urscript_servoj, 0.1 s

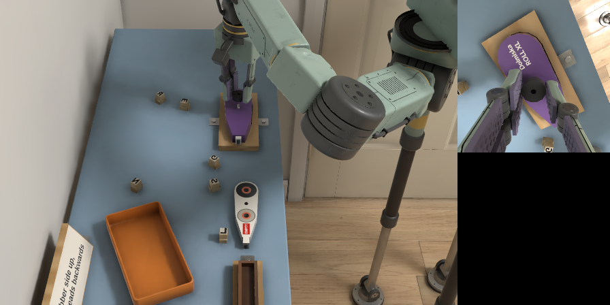R joints -44 110 70 128 62 93 -132, 534 -151 76, 0 0 -100, -69 73 0, 25. Torso joints 558. Camera 858 862 914, -21 -70 -69, -96 28 0
servoj([-0.7596, 1.9143, 1.2253, 2.2263, 1.0892, 1.6172, -2.2971])
rq_move(202)
set_torso([0.558])

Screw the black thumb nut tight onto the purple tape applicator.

servoj([-0.7700, 1.9117, 1.2420, 2.2375, 1.1008, 1.6038, -2.3187])
rq_move(212)
